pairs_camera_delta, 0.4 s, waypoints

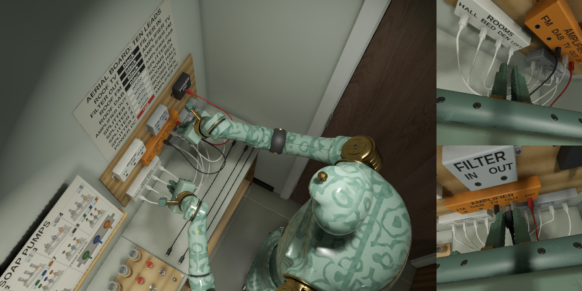R -127 -62 1357, -60 -1 80, 48 -81 35, 14. L -170 143 1385, -47 -31 82, 37 -92 -14, 8. Base. Camera 1593, -2 -42 -91

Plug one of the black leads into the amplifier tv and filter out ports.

R: position x=-1 y=+0 z=+1 rotation rx=-0.1 ry=-0.2 rz=+0.0 grip=-14 | L: position x=+0 y=+0 z=+0 rotation rx=-0.2 ry=+0.2 rz=-0.5 grip=+1 | base forward=+0 left=+0 turn_left=+0.0
